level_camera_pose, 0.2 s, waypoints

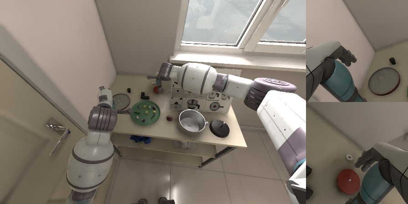R 49 620 655, 0 100 0, -3 0 100, 91, tips 21 2 153, 34 114 155, 9 114 154. L -237 503 398, -17 91 39, 36 42 -83, 119, tips 21 14 152, 30 -130 154, 6 -130 154. Base. Camera 1511, 0 78 63, 100 0 0
R512655414500600500497500600091t500500500i500500500m500500500 L441626349483591539536542417119t500500500i500500500m500500500 B500500500

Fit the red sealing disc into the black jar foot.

R511659416500600500497500600095t500498500i500502500m500502500
